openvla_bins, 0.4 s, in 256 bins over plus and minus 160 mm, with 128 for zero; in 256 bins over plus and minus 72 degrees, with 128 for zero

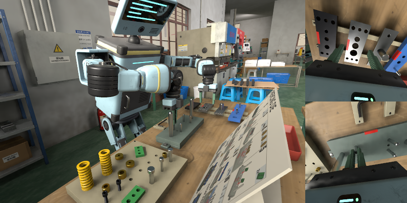R 100 95 730, 6 96 27, 59 -25 77, 8. L 365 0 1026, 6 96 28, 81 12 -57, 72. Base. Camera 377, -6 -96 -28

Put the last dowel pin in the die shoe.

128 128 128 128 128 128 45 127 137 131 128 129 128 167 128 128 128
